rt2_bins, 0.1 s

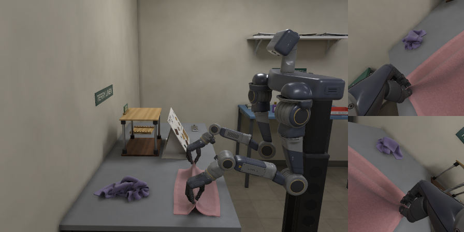R 446 -215 870, 9 0 -100, 99 4 9, 1, tips 17 30 124, 22 47 125, 4 46 125, -12 47 122, -27 49 110. L 458 179 870, 9 -1 -100, -99 10 -9, 1, tips 16 -35 125, 21 -51 126, 4 -51 127, -13 -47 122, -28 -49 110. Base. Camera 532 1223 1508, 1 -97 -24, -100 -1 0

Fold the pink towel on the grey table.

0 138 129 138 127 123 129 255 128 128 128 128 128 128 128 128 128 128 128 128 128 128 128 137 129 138 127 122 129 255 128 128 128 128 128 128 128 128 128 128 128 128 128 128 128 128 128 128
